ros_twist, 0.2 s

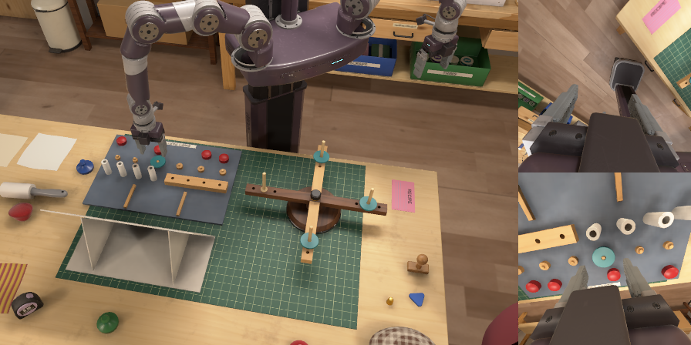R 39 -555 87, 0 2 -100, -57 -82 -1, 66. L 284 343 314, 0 0 -100, 0 -100 0, 94. Base. Camera 1168 -665 1311, -57 25 -78, 42 91 -1

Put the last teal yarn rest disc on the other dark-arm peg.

right_twist: {linear: {x: -0.001, y: 0.001, z: -0.011}, angular: {x: 0.00, y: 0.00, z: 0.00}}
right_gripper: {position: 0.066}
left_twist: {linear: {x: 0.000, y: 0.000, z: 0.000}, angular: {x: 0.00, y: 0.00, z: 0.00}}
left_gripper: {position: 0.094}
cmd_vel: {linear: {x: 0.000, y: 0.000}, angular: {z: 0.00}}
